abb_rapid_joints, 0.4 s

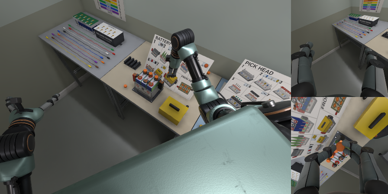R joints 20 22 102 21 -112 -150, 523 -352 241, 15 -3 -99, -89 43 -15, 15, tips 0 -16 145, 12 14 146, -12 16 147. L joints -13 17 136 0 -55 92, 529 282 349, 93 5 -37, -5 -97 -25, 126, tips 0 75 145, 12 -74 147, -12 -74 147. Torso joints 935. Base. Camera 115 -27 801, 47 -20 -86, -39 -92 0
T_ROB_R: MoveAbsJ [20.1,21.9,101.7,21.3,-112.2,-150.4], vmax, fine, tool0;
T_ROB_R: g_MoveTo 14.5;
T_ROB_R: Set_thumb [0.0,-16.4,145.0];
T_ROB_R: Set_index [11.5,14.2,145.8];
T_ROB_R: Set_middle [-11.5,16.2,146.6];
T_ROB_L: MoveAbsJ [-12.9,17.1,135.7,0.1,-54.7,92.1], vmax, fine, tool0;
T_ROB_L: g_MoveTo 126.1;
T_ROB_L: Set_thumb [0.0,75.1,145.4];
T_ROB_L: Set_index [11.5,-74.1,146.5];
T_ROB_L: Set_middle [-11.5,-74.1,146.5];
Set_torso [934.6];
Set_base [0.0,0.0,0.0];

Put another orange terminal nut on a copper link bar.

T_ROB_R: MoveAbsJ [26.8,4.1,89.3,3.9,-111.4,-163.4], vmax, fine, tool0;
T_ROB_R: g_MoveTo 0.4;
T_ROB_R: Set_thumb [0.0,-6.8,141.2];
T_ROB_R: Set_index [11.5,7.6,143.2];
T_ROB_R: Set_middle [-11.5,7.3,143.7];
T_ROB_L: MoveAbsJ [-12.8,16.8,135.7,0.1,-54.7,91.8], vmax, fine, tool0;
